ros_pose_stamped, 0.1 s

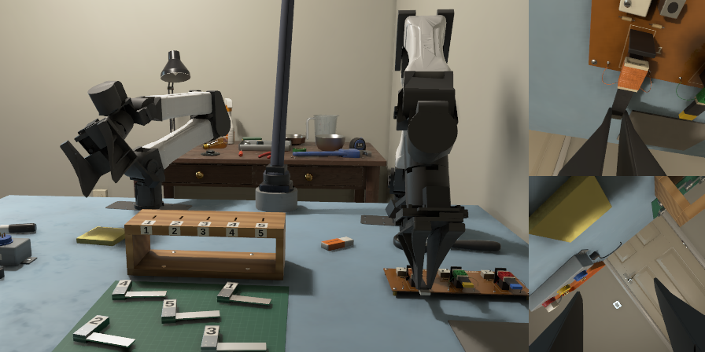R 275 -299 102, 92 8 -38, 11 89 44, 75. L 476 290 40, 43 6 -90, -14 99 0, 12. Camera 1156 206 322, -96 -20 -20, -20 98 0
right_pose: {position: {x: 0.2755, y: -0.2986, z: 0.1020}, orientation: {x: 0.171, y: 0.812, z: 0.159, w: 0.535}}
right_gripper: {position: 0.0750}
left_pose: {position: {x: 0.4756, y: 0.2903, z: 0.0402}, orientation: {x: -0.067, y: 0.973, z: 0.016, w: 0.221}}
left_gripper: {position: 0.0120}

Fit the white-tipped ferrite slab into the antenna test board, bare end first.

left_pose: {position: {x: 0.4741, y: 0.2902, z: 0.0403}, orientation: {x: -0.067, y: 0.972, z: 0.015, w: 0.223}}
left_gripper: {position: 0.0091}
